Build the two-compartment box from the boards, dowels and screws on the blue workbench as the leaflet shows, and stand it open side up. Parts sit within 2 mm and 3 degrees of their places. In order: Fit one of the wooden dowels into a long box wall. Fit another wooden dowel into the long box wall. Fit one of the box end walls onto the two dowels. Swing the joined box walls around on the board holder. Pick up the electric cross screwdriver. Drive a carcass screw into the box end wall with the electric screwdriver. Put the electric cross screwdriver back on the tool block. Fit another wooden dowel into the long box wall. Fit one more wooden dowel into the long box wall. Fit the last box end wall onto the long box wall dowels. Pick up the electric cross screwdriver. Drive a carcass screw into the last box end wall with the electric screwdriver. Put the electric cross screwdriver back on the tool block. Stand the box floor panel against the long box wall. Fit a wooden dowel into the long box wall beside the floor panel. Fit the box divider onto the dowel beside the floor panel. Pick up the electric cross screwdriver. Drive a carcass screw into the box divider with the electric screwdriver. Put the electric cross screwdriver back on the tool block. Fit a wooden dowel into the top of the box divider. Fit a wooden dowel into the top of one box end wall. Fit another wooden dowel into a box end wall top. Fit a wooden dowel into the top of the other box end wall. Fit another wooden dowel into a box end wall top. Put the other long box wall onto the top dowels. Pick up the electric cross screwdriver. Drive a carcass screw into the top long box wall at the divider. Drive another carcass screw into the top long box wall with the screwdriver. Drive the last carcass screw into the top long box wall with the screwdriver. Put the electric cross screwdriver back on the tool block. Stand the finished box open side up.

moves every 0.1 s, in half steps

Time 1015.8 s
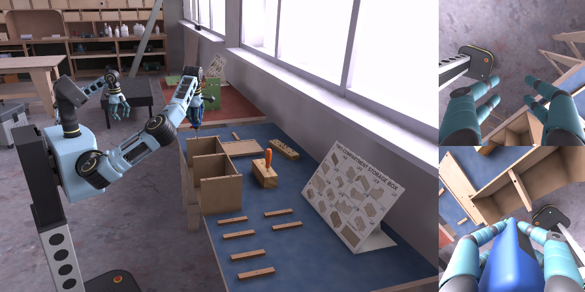C525 R473625596499597524472523407015t520485628i519516629m481518630r481483630e447609521 L363650672506600500556496583040t519528631i519472631m481472631r481528631e293632662

B538492501
L504498497 B544492501
B549491501
B553490501
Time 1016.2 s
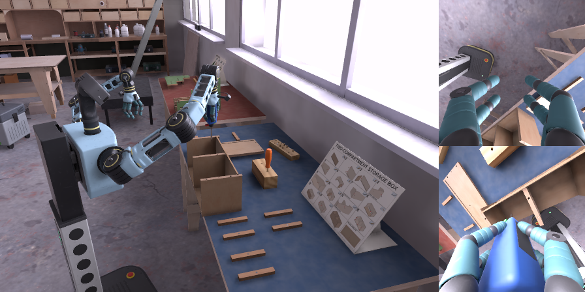C525 R489625604499597524472522407015t520485628i519516629m481518630r481483630e463609529 L378650679506600500556496583040t519528631i519472631m481472631r481528631e309632669

B556489502
B557489502
B557489501
B555489501
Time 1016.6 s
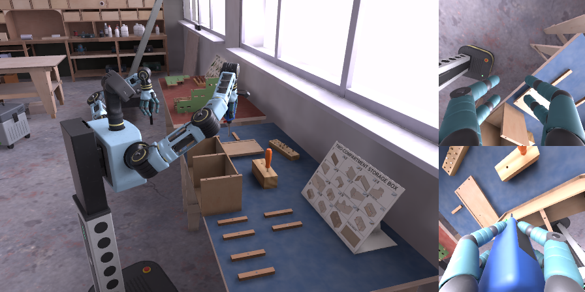C525 R511625614499597524473522406015t520485628i519516629m481518630r481483630e485609539 L400650689506600500556496583040t519528631i519472631m481472631r481528631e330632679

B552490501
R496496495 B547491501
B541492501
B534493501
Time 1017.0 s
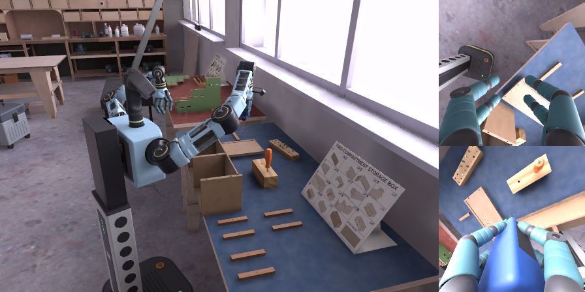C525 R531625624499597524473522406015t520485628i519516629m481518630r481483630e503609548 L419650699506600500555496583040t519528631i519472631m481472631r481528631e348632687

B527495501
B518497501
B509498500
hold
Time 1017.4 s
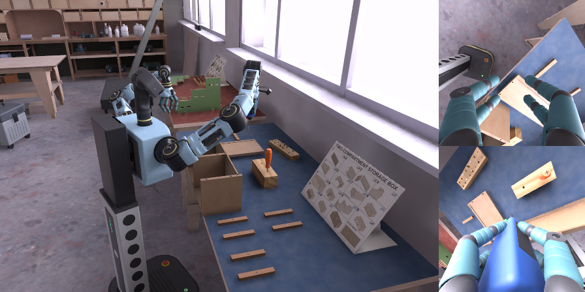C525 R537625627499597523473522406015t520485628i519516629m481518630r481483630e511609552 L425650702506600500555496583040t519528631i519472631m481472631r481528631e355632691

hold
hold
hold
hold
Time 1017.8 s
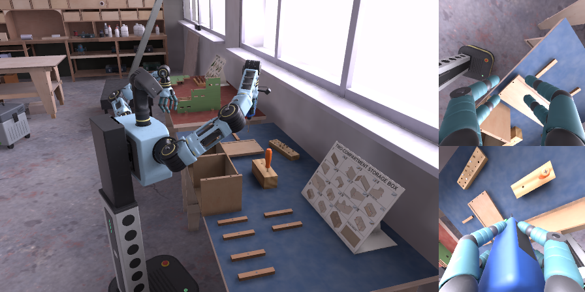C525 R536625627499597524473522406015t520485628i519516629m481518630r481483630e511609552 L425650701506600500555496583040t519528631i519472631m481472631r481528631e355632691

hold
hold
hold
R510522494496506500500
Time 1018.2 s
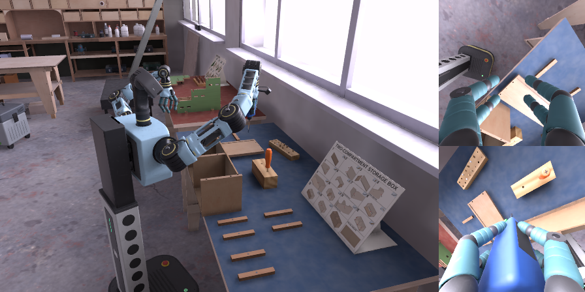C525 R536625627499597524473522406015t520485628i519516629m481518630r481483630e511609552 L425650701506600500555496583040t519528631i519472631m481472631r481528631e355632691

R523550495491512500500
R542582493484520500500
R550600491481524501500
R556612489478526502500
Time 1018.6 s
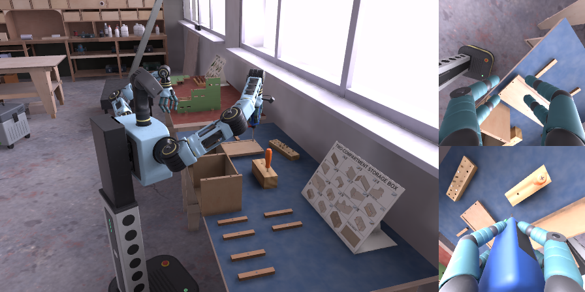C525 R542636627500599516465515408015t520485628i519516629m481518630r481483630e513613553 L425650701506600500555496583040t519528631i519472631m481472631r481528631e355632691

R554610488479528500500
R549598490479524500500
R541584491482522499500
R531564494487516500500
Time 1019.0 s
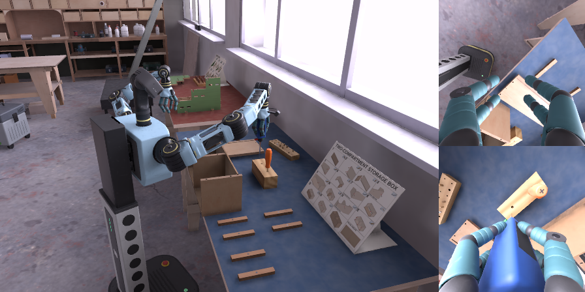C525 R551655625501600503451503413015t520485628i519516629m481518630r481483630e514619558 L425650701506600500555496583040t519528631i519472631m481472631r481528631e355632691

R522546494491512500500
R512526495t498537473i501449445m501448445r501553443
Ri501449445m501448445r501553443
Ri501449445m501448445r501553443
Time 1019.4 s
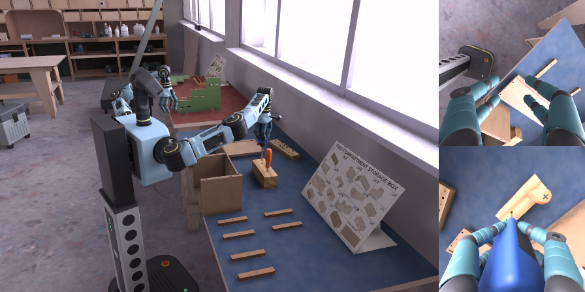C525 R554660625501600500447501415015t519485628i519516629m481518630r481483630e514622560 L425650701506600500555496583040t519528631i519472631m481472631r481528631e355632691

Ri501449445m501448445r501553443
Ri501449445m501448445r501553443
Ri501449445m501448445r501553443
Ri501449445m501448445r501553443
Ri501449445m501448445r501553443
Ri501449445m501448445r501553443
Ri501449445m501448445r501553443
Ri501449445m501448445r501553443
Ri501449445m501448445r501553443
Ri501449445m501448445r501553443
Ri501449445m501448445r501553443
R498496495i501449445m501448445r501553443
Ri501449445m501448445r501553443
Ri501449445m501448445r501553443
Ri501449445m501448445r501553443
Ri501449445m501448445r501553443
R497496496i501449445m501448445r501553443
Ri501449445m501448445r501553443
R497504496i501449445m501448445r501553443
R499518497497500501500i501449445m501448445r501553443
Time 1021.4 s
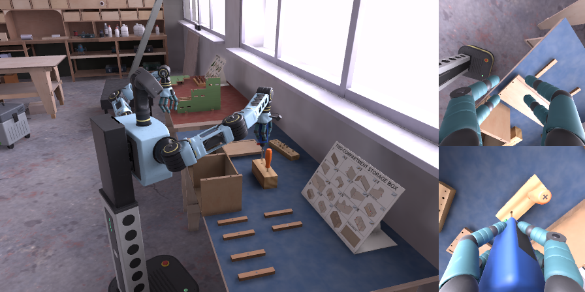C525 R554660625501600501447501415015t519485628i519516629m481518630r481483630e514622560 L425650701506600500555496583040t519528631i519472631m481472631r481528631e355632691

R501528498i501449445m501448445r501553443
R501532498i501449445m501448445r501553443
R499532497i501449445m501448445r501553443
R497532496
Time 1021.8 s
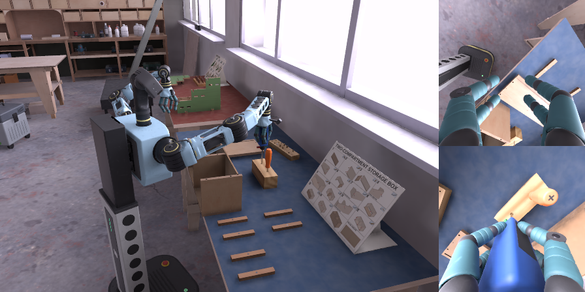C525 R554665625500600499447499415015t519485628i519516629m481518630r481483630e515624560 L425650701506600500555496583040t519528631i519472631m481472631r481528631e355632691

R497538496
R498552495i501449445m501448445r501553443
R502570496t499537472i500449446m500448446r500553444
R506582497
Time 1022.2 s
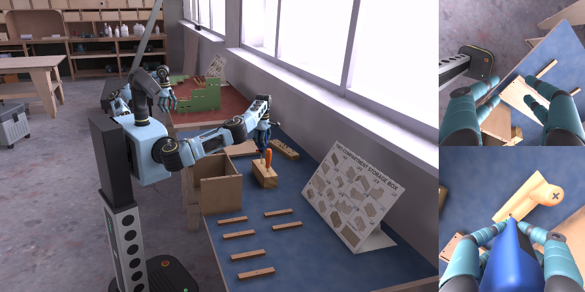C525 R553672625501600499447500415015t519485628i519516629m481518630r481483630e516627559 L424650701506600501555496583040t519528631i519472631m481472631r481528631e355632691

R505552498
R497528494
R494514494
R496506495
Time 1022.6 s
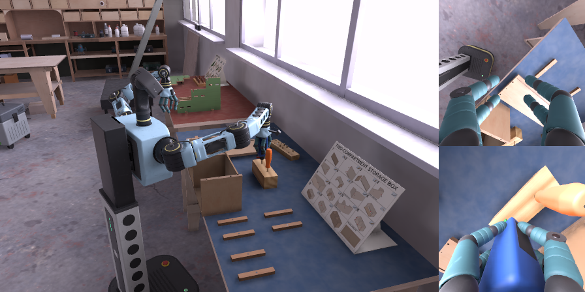C525 R554680625500600499447500415015t520485628i519516629m481518630r481483630e517630557 L425650701506600500555496583040t519528631i519472631m481472631r481528631e355632691

R499502497500498500500
hold
hold
hold
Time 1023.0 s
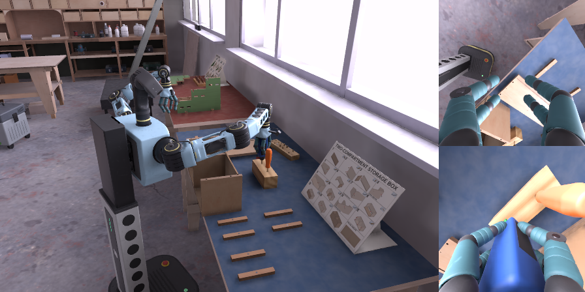C525 R554680625500600499448500415015t520485628i519516629m481518630r481483630e517630557 L425650701506600500555496583040t519528631i519472631m481472631r481528631e355632691

Rt499530481i500455463m500454463r500547462 L515522515502508501500t500495500i500505500m500505500r500494500
Rt499511496i500481492m500481492r500520492 L531548535501518503500t500489500i500511500m500511500r500488500
Rt500499500i500501500m500501500r500499500 L552578560501530503500t500489500m500511500
Rt500497500i500503500m500503500r500497500 L565596574501538503500t500489497i500517495m500518495r500482494
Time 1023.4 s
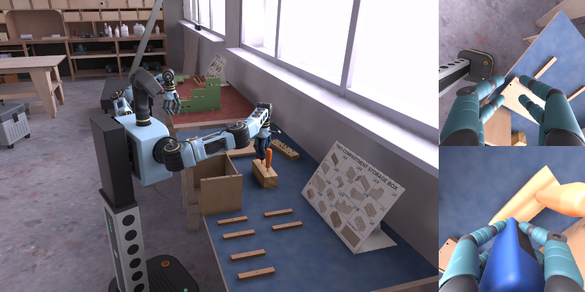C525 R554680625501600499448500415019t520483629i519519630m481520630r481480631e517630558 L430658708504600499564498577020t519517631i519482630m481482630r481518631e358632692

Rt500496500i500504500m500504500r500496500 L570606584503542504500t500497500i500503500m500503500r500497500
R499494497t499481501i500518500m500517500r500482500 L572612585503544504500t500488495i500519492m500518492r500481491
R500466496t499476502i500522500m500521500r500479500 L572612585505544503500t500475487i500535477m500534477r500465476
R500432496t499483502i500516500m500515500r500484500 L570610584506542501500t500496499i500507498m500508498r500492498e588496518
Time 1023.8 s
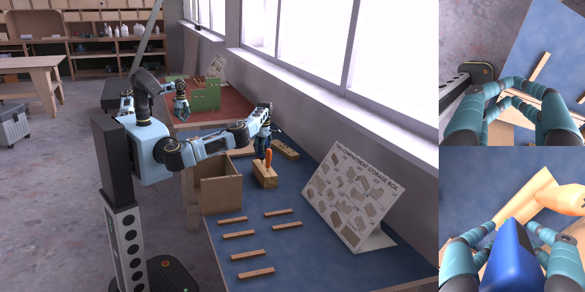C525 R554677625500600499448500415056t520463630i519536630m481536631r481464631e517630558 L442676722501600498581500559000t519507627i519497625m481494626r481504626e368632695

R497392496t499495501i500506500m500506500r500494500 L564600576506538501500t500510505i500487506m500489505r500512505e584504514
R495366493m500500501 L554586568504534500500i500486505e581508510
R495356472503498499500m500499500r500501500 L542566552504528500500i500489504
R490360447506494497500i500499501m500499500 L532548538504520500500
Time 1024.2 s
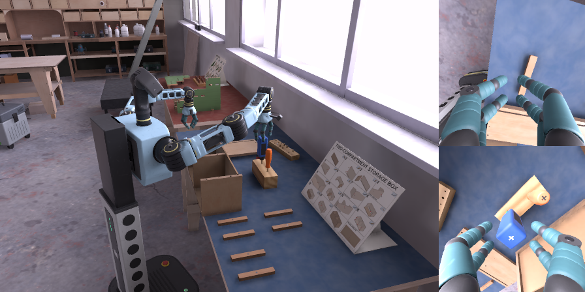C525 R554657623501600500448501414061t519462631i519538630m481538631r481461631e514622560 L451690733500600499590501543016t519517631i519484631m481485631r481515631e382632697

R482380413508494498500 L519528519
R472404384509498500500 L511510506504506497500t500499499i500500501
R459448366508512507500 Li500501500
R451490360506530510500e514510344 Li500501500
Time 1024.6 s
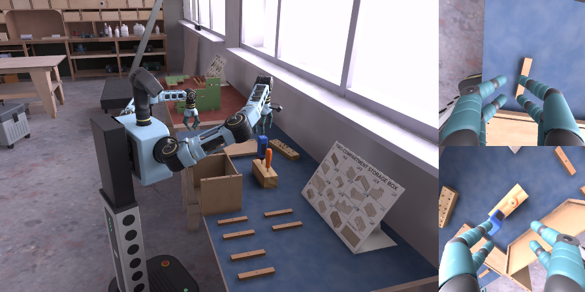C525 R549642606501600506447506415060t519462631i519538631m481538631r481461631e517615542 L453692735500600500592500540016t519516631i519484631m481484631r481516631e385633697

R453524365506548510500
R456544371504560509500
R462546370506566510500
R461542363505566507500
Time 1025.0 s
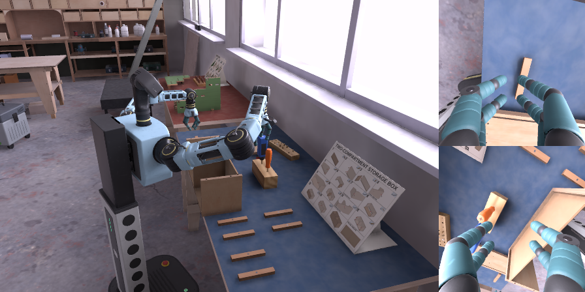C525 R542648585500600510423506437060t519462631i519538631m481538631r481461631e517620516 L453692735500600500592500540015t519516631i519484631m481484631r481516631e385634697

R460530355505560507500
R459518354502554505500
R464506365498544504500
R473498383493536501500 L498500499
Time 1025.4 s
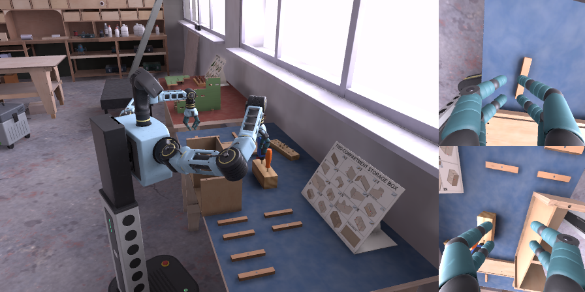C525 R537651562502599512408506462060t519462631i519538631m481538631r481461631e509629495 L453692735501600500592499540015t519516631i519484631m481484631r481516631e385634697

R482494408490526501500
R489494432488520500500
R495496459
hold
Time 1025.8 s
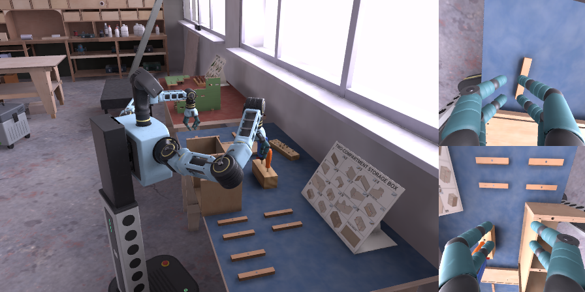C525 R535650552503600507404505471060t519462631i519538631m481538631r481461631e505633489 L453692735500600500592500540015t519516631i519484631m481484631r481516631e386634697

hold
hold
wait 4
R497500501
hold
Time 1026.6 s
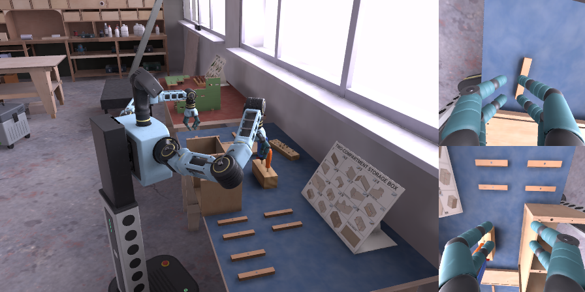C525 R535650551503600506404504472060t519462631i519538631m481538631r481461631e505633489 L453692735500600500592499540015t519516631i519484631m481484631r481516631e385634697

hold
hold
R498498499
R498492499e500490500 L498494499e505492498
R498482499e500480500 L497484501e505482498
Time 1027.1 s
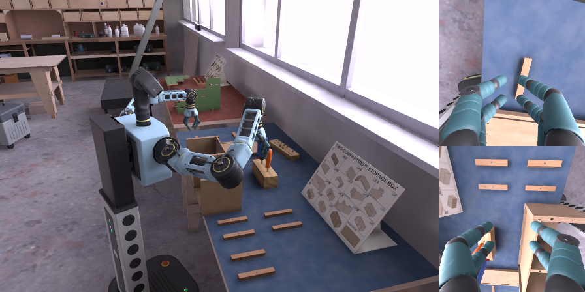C525 R535650552503600506404504472060t519462631i519538631m481538631r481461631e505633489 L453692735500600500592500540015t519516631i519484631m481484631r481516631e385633697

R498470499e500468500 L498470499e504468500
R496458498e500456500 L496456498e504456500
R496444498e503450504 L496442498e504450500
R496440498e504450505 L498440499e504452500
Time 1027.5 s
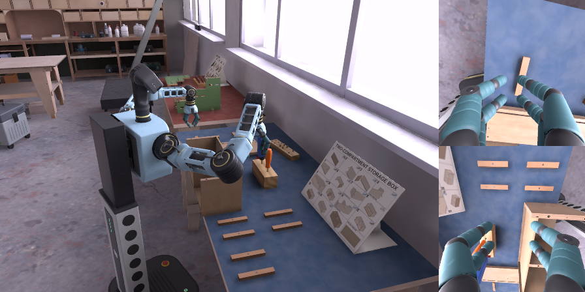C525 R535645552503600506404504472060t519462631i519538631m481538631r481461631e505627489 L453687735500600500592500540015t519516631i519484631m481484631r481516631e385627697

R498438499e504446505 L498438499e504450500
R500444500e503444504 L498444499e506448501
R498448499e500446500 L498448499e504448500
R498450499e500450500 L498450499e504450500
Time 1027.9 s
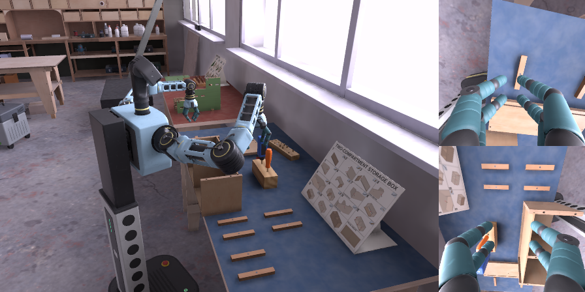C525 R535634552503600506404504472060t519462631i519538631m481538631r481461631e505618489 L453677735500600500592500540015t519516631i519484631m481484631r481516631e385619697

R496452498e500452500 L499450497e504452500
R498452499e502452501 L499450497e504452500
R498448499e502448501 L498448499e504450500
R498448499e502446501 L496448498e504448500
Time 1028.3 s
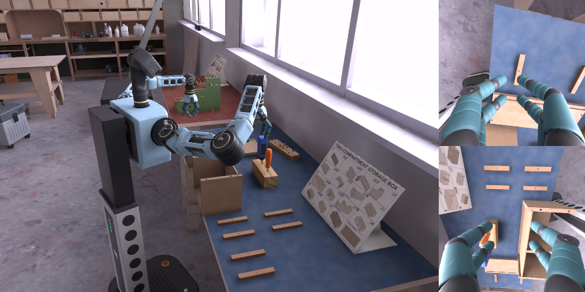C525 R535626552503600506404504472060t519462631i519538631m481538631r481461631e505610489 L453669735500600500592499540015t519516631i519484631m481484631r481516631e386611697

R498448499e500448500 L496448498e504448500
R496450498e502452501 L496450498e504452500
R498452499e502452501 L498452499e504452500
R498448499e502448501 L498448499e506450501
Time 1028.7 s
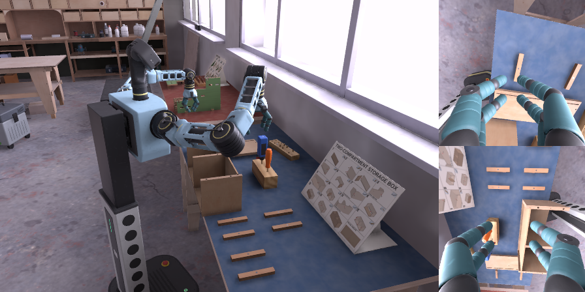C525 R535618552503600506404504472060t519462631i519538631m481538631r481461631e505602489 L453660735500600500592500540015t519516631i519484631m481484631r481516631e385602697

R498446499e500446500 L498446499e504446500
R498446499e500446500 L498446499e504448500
R496448498e500448500 L496448498e504448500
R496450498e502450501 L497450496e504452500
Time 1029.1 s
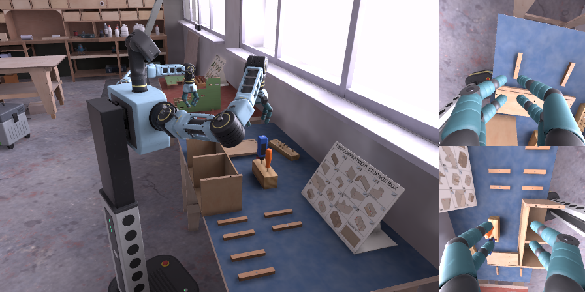C525 R535609552503600506404504472060t519462631i519538631m481538631r481461631e505593489 L453652735500600500592500540015t519516631i519484631m481484631r481516631e385594697

R496450498e502452501 L499450497e504452500
R498452499e502450501 L498452499e506452501
R498460499e499452497 L498458499e506452501
R498470499e499462497 L498468499e504462500
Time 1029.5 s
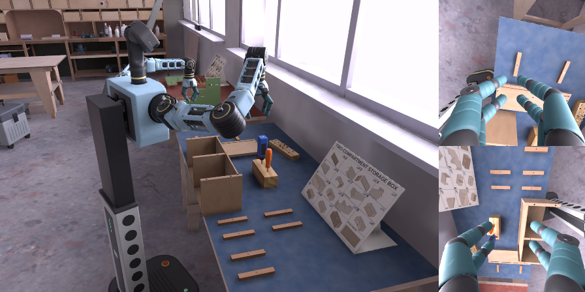C525 R535602552503600506404504472060t519462631i519538631m481538631r481461631e505585489 L453644735500600500592500540015t519516631i519484631m481484631r481516631e385586697

hold
hold
hold
hold
B501501497
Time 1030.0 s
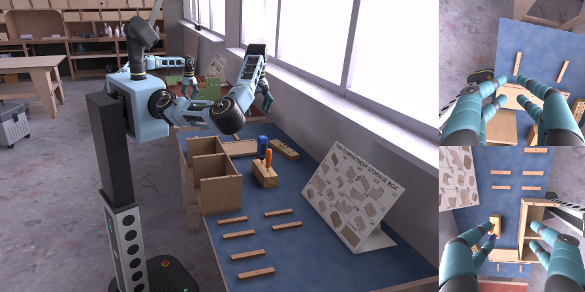C525 R535600552503600506404504472060t519462631i519538631m481538631r481461631e505583489 L453642735500600500592500540015t519516631i519484631m481484631r481516631e386583697

B505502488
B510504476
L500500500 B515506465
B520507454
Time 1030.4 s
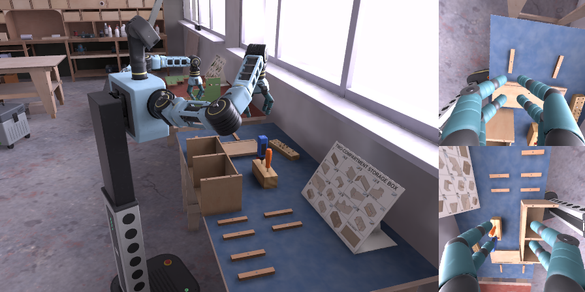C525 R535600547503600506403504478060t519462631i519538631m481538631r481461631e501583486 L465642735501600500594499534015t519516631i519484631m481484631r481516631e396583702

B524509444
B528510435
R497498496 B530511428
B533511423
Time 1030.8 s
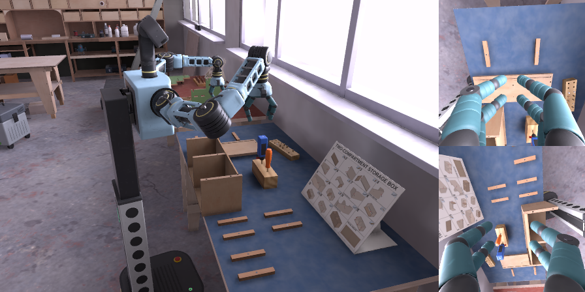C525 R536600534504600505400504496060t519462631i519538631m481538631r481461631e491583480 L501642731501600500599499516015t519516631i519484631m481484631r481516631e426583711

B534511420
B535512419
B534512419
B533511422
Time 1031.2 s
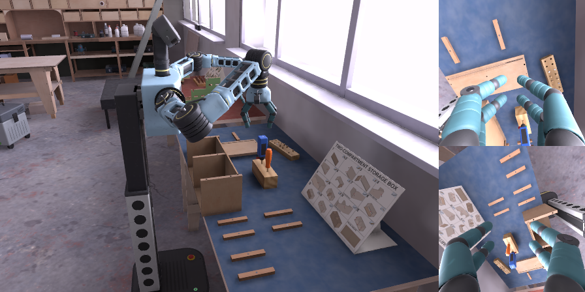C525 R533600516505600504402504519060t519462631i519538631m481538631r481461631e477583474 L545642717500600500600500493015t519516631i519484631m481484631r481516631e467583714

B532511426
B529510432
B525509440
B521508449
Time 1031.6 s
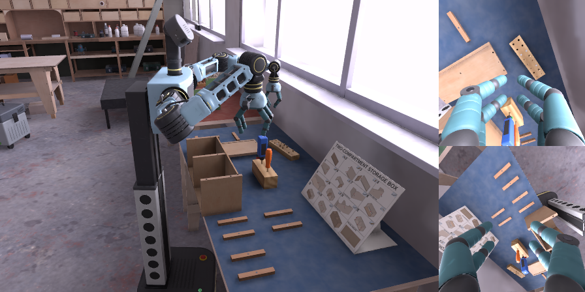C525 R527600502506600503408504538060t519462631i519538631m481538631r481461631e463583472 L578642696500600500596500473015t519516631i519484631m481484631r481516631e502583709

B517507460
L496498500500500500500 B513505471
B507503483
L496498500
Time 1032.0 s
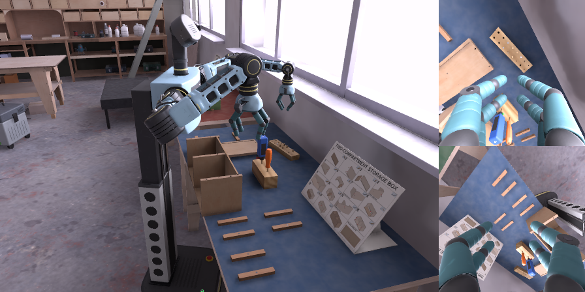C525 R524600496506600502412504546060t519462631i519538631m481538631r481461631e457583472 L592642685500600500594500465015t519516631i519484631m481484631r481516631e517583705

hold
hold
hold
hold
